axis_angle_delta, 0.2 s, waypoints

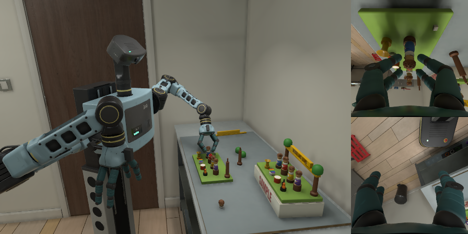R 280 -370 270, 0 0 -100, 0 100 0, 112, tips 19 -66 131, 19 66 131, -19 66 131, -19 -66 131. L 327 309 87, 27 -49 -83, 87 49 0, 30, tips 19 23 131, 19 -23 131, -19 -23 131, -19 23 131. Base. Camera 675 -825 652, -41 86 -30, 91 41 -5

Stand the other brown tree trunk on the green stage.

right position: 0.0 0.0 0.0; thumb: 0.0 0.0 0.0; index: 0.0 0.0 0.0; middle: 0.0 0.0 0.0; ring: 0.0 0.0 0.0
left position: 0.0 0.0 1.0; gripper: 3.0; thumb: 0.0 0.0 0.0; index: 0.0 0.0 0.0; middle: 0.0 0.0 -0.1; ring: 0.0 0.1 0.0
base: 0.0 0.0 0.0
